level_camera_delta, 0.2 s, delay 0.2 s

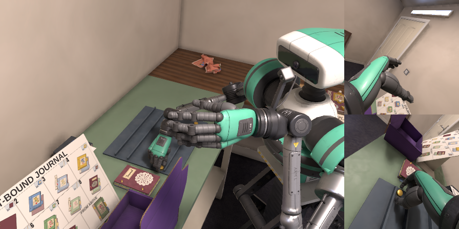R 13 956 1026, -1 100 0, -45 0 -89, 17, tips 16 24 125, 15 69 125, 6 44 74, -10 41 66, -21 40 60. L 51 369 564, -89 11 44, 45 22 86, 96, tips 15 12 123, 21 -106 124, 4 -106 125, -13 -107 122, -28 -104 102. Base. Camera 979, 3 56 83, 100 -6 0

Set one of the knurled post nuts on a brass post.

R501500501500500500492t500506500i500496500m500500500r500500499l500500500 L500500500
